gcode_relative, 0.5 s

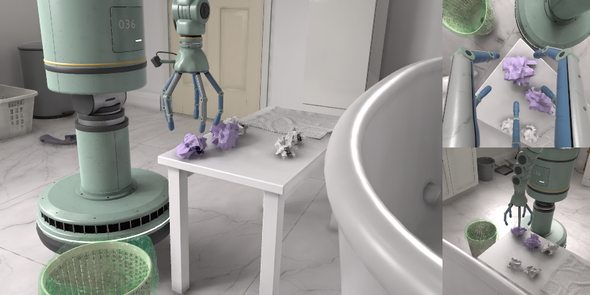R 339 2 547, -1 -1 -100, 22 97 -1, 121, tips 0 -66 192, 65 -21 192, 40 55 191, -39 54 191, -64 -21 191. Camera 985 -906 856, -49 81 -32, 85 52 1

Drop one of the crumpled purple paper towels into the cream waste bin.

G91 G1 X-2.4 Y-1.4 Z-66.9 A0.2 B1.5 C0.0 S108.3
M100 (thumb) 0.0 2.2 -0.8
M100 (index) -3.9 1.2 -0.7
M100 (middle) -1.0 -1.9 -0.7
M100 (ring) 1.0 -1.9 -0.7
M100 (little) 2.8 0.5 -0.7
